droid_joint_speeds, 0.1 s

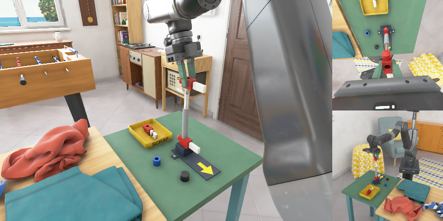R joints 32 43 53 -4 102 -13, 477 -359 289, -29 10 -95, -33 -94 0, 23. Torso joints 411. Base. Camera 183 185 493, 52 -73 -44, -82 -58 -1

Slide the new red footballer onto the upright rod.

[0.00, 0.04, 0.05, 0.00, -0.09, 0.01, 0.99, 0.000, 0.000, 0.000, 0.00]
